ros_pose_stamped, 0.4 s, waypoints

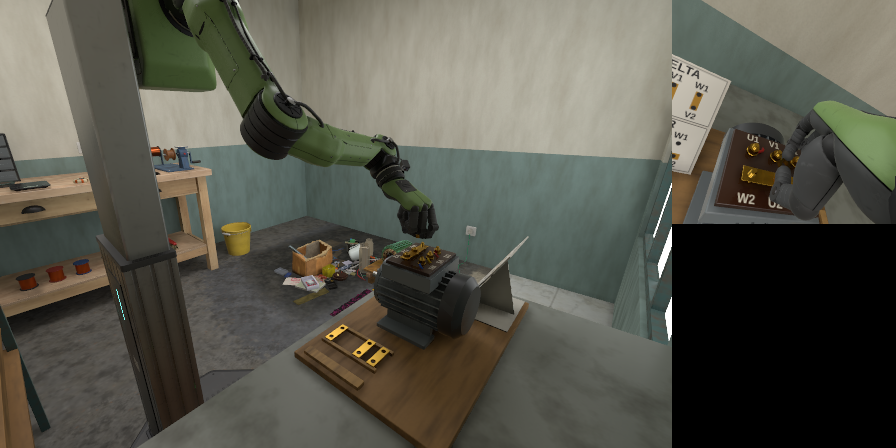R 309 -545 215, -1 -15 -99, -27 -95 15, 2, tips 18 34 106, 19 58 107, 7 44 63, -10 42 56. Base. Camera -271 -861 469, 68 66 -32, 70 -72 -1
pose: {position: {x: 0.3087, y: -0.5455, z: 0.2152}, orientation: {x: 0.988, y: -0.139, z: 0.005, w: 0.075}}
gripper: {position: 0.0021}
thumb: {thumb_x: 0.0182, thumb_y: 0.0341, thumb_z: 0.1055}
index: {index_x: 0.0190, index_y: 0.0581, index_z: 0.1073}
middle: {middle_x: 0.0067, middle_y: 0.0444, middle_z: 0.0633}
ring: {ring_x: -0.0100, ring_y: 0.0424, ring_z: 0.0561}
base: {forward: 0.0000, left: 0.0000, turn_left: 0.000}

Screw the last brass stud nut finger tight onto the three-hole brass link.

pose: {position: {x: 0.3325, y: -0.5426, z: 0.2087}, orientation: {x: 0.989, y: -0.135, z: 0.007, w: 0.053}}
gripper: {position: 0.0000}
thumb: {thumb_x: 0.0185, thumb_y: 0.0379, thumb_z: 0.1033}
index: {index_x: 0.0192, index_y: 0.0540, index_z: 0.1054}
middle: {middle_x: 0.0067, middle_y: 0.0445, middle_z: 0.0632}
ring: {ring_x: -0.0100, ring_y: 0.0424, ring_z: 0.0560}
